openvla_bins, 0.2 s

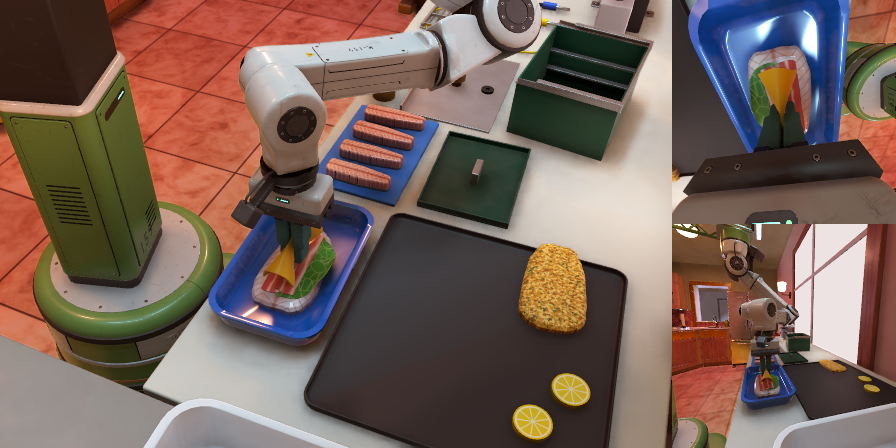R -55 33 915, 0 72 69, -93 -24 26, 8. Base. Camera 1559, 0 -72 -69

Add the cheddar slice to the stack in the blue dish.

128 130 129 128 128 128 22 128 128 128
